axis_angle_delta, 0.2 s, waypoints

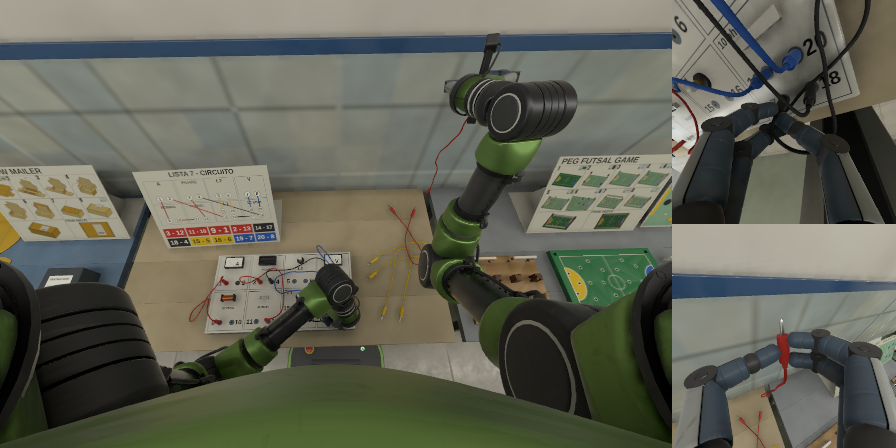R 602 -300 575, 83 -46 -33, -37 -88 29, 6, tips 0 -12 128, 12 12 131, -12 11 130. L 204 16 74, -5 31 -95, -57 -79 -23, 0, tips 0 -1 142, 12 -15 145, -12 1 145. Base. Head 0 62. Camera 94 0 905, 47 0 -88, 0 -100 0

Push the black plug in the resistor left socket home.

right position: 0.0 0.0 0.3; rotation: 0.59 -0.76 0.27 0.6; gripper: 0.0; thumb: 0.0 0.5 -0.3; index: 0.0 -0.4 -0.2; middle: 0.0 -0.4 -0.1
left position: 0.1 0.1 -0.9; rotation: -0.31 0.94 -0.15 0.5; gripper: 0.1; thumb: 0.0 -0.7 -0.3; index: 0.0 1.0 -0.2; middle: 0.0 0.6 -0.3
base: 0.0 0.0 0.0
